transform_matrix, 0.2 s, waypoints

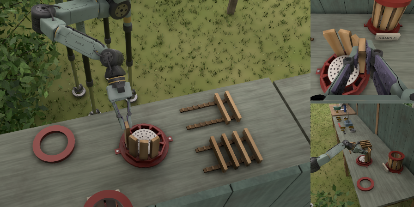R 790 -313 975, 79 -29 -54, -34 -94 0, 13. Base. Camera 1361 -658 2058, -44 37 -82, 59 81 5
matrix: 0.503 -0.341 0.794 0.790 -0.183 -0.940 -0.288 -0.313 0.845 0.000 -0.535 0.975; gripper: 0.013
base: 0.000 0.000 0.000

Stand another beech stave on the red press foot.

matrix: 0.503 -0.341 0.794 0.790 -0.183 -0.940 -0.288 -0.313 0.845 -0.001 -0.535 0.960; gripper: 0.000
